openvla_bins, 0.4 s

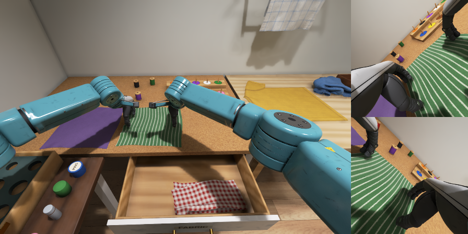R -5 5 668, 0 76 65, -1 -65 76, 61, tips 15 9 125, 21 85 125, 4 85 125. L -194 4 667, 0 76 64, 1 64 -76, 61, tips 15 -9 124, 21 -85 125, 4 -85 125. Base. Head 0 40. Camera 1261, 0 -76 -64

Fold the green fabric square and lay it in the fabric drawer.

128 133 131 128 128 128 163 128 128 128 128 128 128 128 128 128 128 136 128 128 128 128 161 128 128 128 128 128 128 128 128 128 128 128 128 128 128
